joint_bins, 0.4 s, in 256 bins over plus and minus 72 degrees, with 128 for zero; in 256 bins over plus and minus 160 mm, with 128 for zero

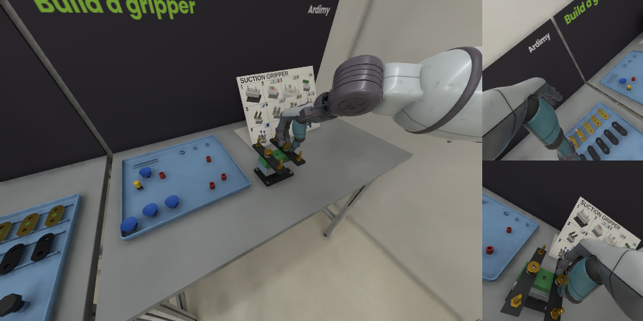R joints 147 76 -109 134 64 -66 59, 620 -286 124, 5 1 -100, 100 8 5, 14, tips 16 41 152, 35 76 154, 8 76 154. L joints 45 81 36 116 88 -104 21, 505 547 357, 0 0 -100, -100 0 0, 119, tips 21 14 152, 30 -130 154, 6 -130 154. Torso joints 365. Base. Head -15 42. Camera 238 -22 441, 72 -19 -67, -26 -97 0

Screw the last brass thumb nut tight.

127 124 129 130 123 116 149 1 130 128 128 128 128 128 128 128 128 128 128 128 128 128 128 128 255 128 128 128 128 128 128 128 128 128 128 128 128 128 128 128
